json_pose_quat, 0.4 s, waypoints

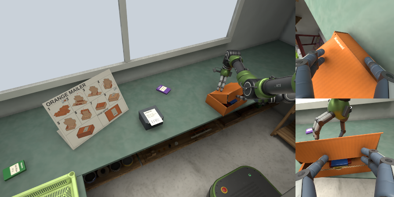R 450 -51 924, 88 8 -46, 9 -100 0, 80, tips 0 -50 145, 12 48 146, -12 48 146. L 580 28 895, -37 50 -78, 53 -58 -62, 99, tips 0 59 145, 12 -57 147, -12 -58 147. Base. Camera -58 877 1685, 66 -31 -68, -43 -90 0
{"right": {"position": [0.450, -0.051, 0.924], "rotation": [0.023, -0.853, -0.040, -0.520], "gripper": 0.080, "thumb": [0.000, -0.050, 0.145], "index": [0.012, 0.048, 0.146], "middle": [-0.012, 0.048, 0.146]}, "left": {"position": [0.580, 0.028, 0.895], "rotation": [0.318, -0.883, -0.333, 0.088], "gripper": 0.099, "thumb": [0.000, 0.059, 0.145], "index": [0.012, -0.057, 0.147], "middle": [-0.012, -0.058, 0.147]}, "base": [0.000, 0.000, 0.000]}

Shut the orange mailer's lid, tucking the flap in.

{"right": {"position": [0.452, -0.051, 0.915], "rotation": [0.019, -0.853, -0.039, -0.520], "gripper": 0.079, "thumb": [0.000, -0.049, 0.146], "index": [0.012, 0.047, 0.147], "middle": [-0.012, 0.048, 0.147]}, "left": {"position": [0.579, 0.028, 0.892], "rotation": [0.304, -0.887, -0.338, 0.087], "thumb": [0.000, 0.058, 0.145], "index": [0.012, -0.058, 0.147], "middle": [-0.012, -0.057, 0.147]}}
